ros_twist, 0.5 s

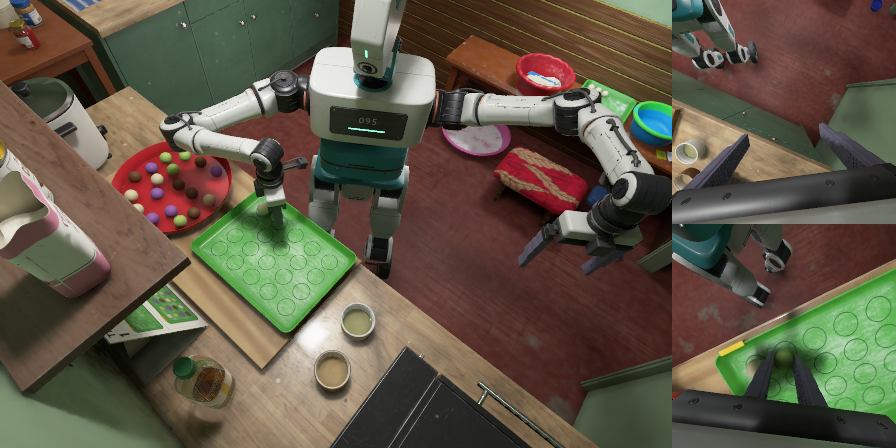R 339 -226 76, -1 -1 -100, 92 38 -1, 33. L 499 441 271, 0 0 -100, 0 100 0, 128. Base. Camera 918 -14 989, -53 -4 -85, -12 99 4

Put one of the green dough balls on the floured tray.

right_twist: {linear: {x: 0.002, y: 0.008, z: -0.041}, angular: {x: 0.00, y: 0.00, z: -0.01}}
right_gripper: {position: 0.044}
left_twist: {linear: {x: 0.000, y: 0.000, z: 0.000}, angular: {x: 0.00, y: 0.00, z: 0.00}}
left_gripper: {position: 0.128}
cmd_vel: {linear: {x: 0.000, y: 0.000}, angular: {z: 0.000}}
